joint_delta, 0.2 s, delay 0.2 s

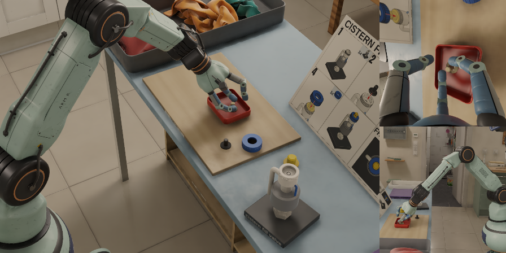R joints -26 30 96 -66 38 -76, 588 153 50, 55 -29 -79, -69 38 -62, 30, tips 0 -28 147, 17 11 147, -19 9 148. Torso joints 160. Base. Camera -10 -906 1131, 28 66 -70, 91 -40 -1

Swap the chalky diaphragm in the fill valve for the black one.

R496449548483517519522t500494500i512506500m489508499
